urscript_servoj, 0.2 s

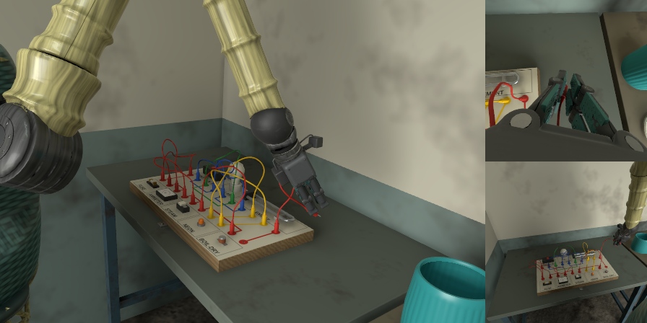R joints 151 3 -41 136 138 -19 61, 523 -573 166, 42 -35 -83, -74 -67 -9, 11. Torso joints 574. Base. Camera -361 -818 566, 85 42 -33, 46 -89 5
servoj([2.6316, 0.0514, -0.7104, 2.3673, 2.4152, -0.3354, 1.0561])
rq_move(231)
set_torso([0.574])
set_base([0.000, 0.000, 0.0000])

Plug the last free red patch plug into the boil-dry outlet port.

servoj([2.6768, 0.0552, -0.6270, 2.3357, 2.4913, -0.0280, 1.2630])
rq_move(254)
set_base([0.000, 0.000, 0.0004])
